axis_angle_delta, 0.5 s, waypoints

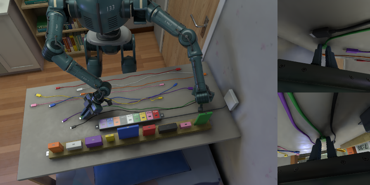R 548 -98 16, 36 -62 -70, 87 50 1, 15. L 395 575 16, -64 30 -71, -43 -90 0, 11. Base. Camera 1057 194 1052, -53 1 -85, 1 100 0

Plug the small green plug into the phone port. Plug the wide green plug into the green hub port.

right position: 0.0 0.3 2.1; rotation: 0.73 -0.36 -0.58 2.5; gripper: 0.0
left position: 0.1 -0.1 1.6; rotation: -0.15 -0.95 0.27 1.8; gripper: 0.0
base: 0.0 0.0 0.0
